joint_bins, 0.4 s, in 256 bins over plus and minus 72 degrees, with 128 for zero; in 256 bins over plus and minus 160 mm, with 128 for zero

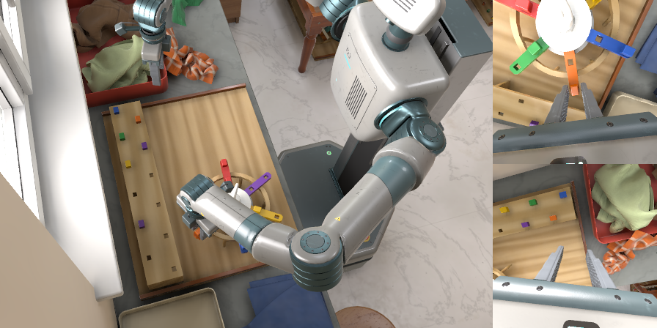R joints 114 44 -118 102 -75 76 73, 612 -274 223, 0 0 -100, -36 -93 0, 52. L joints 105 35 -122 102 98 -65 89, 607 205 116, 0 0 -100, -45 89 0, 28. Torso joints 654. Base. Camera 717 677 1465, -20 -42 -89, -95 29 7

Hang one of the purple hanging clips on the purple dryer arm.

128 128 128 128 128 128 128 103 131 128 130 127 132 124 129 55 128 128 128 128
